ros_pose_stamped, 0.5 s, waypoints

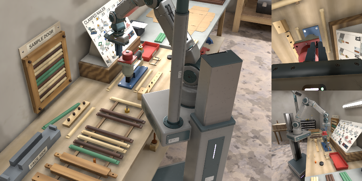R 487 243 218, 0 0 -100, 78 62 0, 7. Base. Camera -1114 654 1179, 77 -24 -59, -31 -95 -1
pose: {position: {x: 0.4875, y: 0.2428, z: 0.2178}, orientation: {x: -0.434, y: -0.901, z: 0.001, w: 0.001}}
gripper: {position: 0.0071}
base: {forward: 0.0000, left: 0.0000, turn_left: 0.000}

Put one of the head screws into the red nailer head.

pose: {position: {x: 0.4872, y: 0.2416, z: 0.2105}, orientation: {x: -0.431, y: -0.902, z: 0.001, w: 0.002}}
gripper: {position: 0.0000}
